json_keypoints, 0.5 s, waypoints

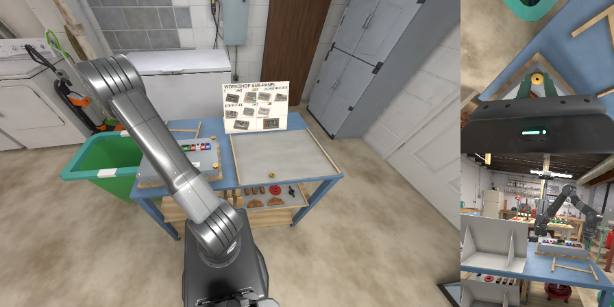R 588 314 96, 0 0 -100, 74 -67 0, 24. Camera -90 -12 667, 66 -12 -74, -18 -98 0
{"arm": {"points": [588.0, 313.8, 216.1, 571.1, 328.7, 96.1, 604.2, 299.1, 96.0]}}

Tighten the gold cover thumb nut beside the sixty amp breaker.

{"arm": {"points": [588.1, 312.7, 216.1, 566.5, 331.2, 96.2, 608.6, 294.3, 96.0]}}
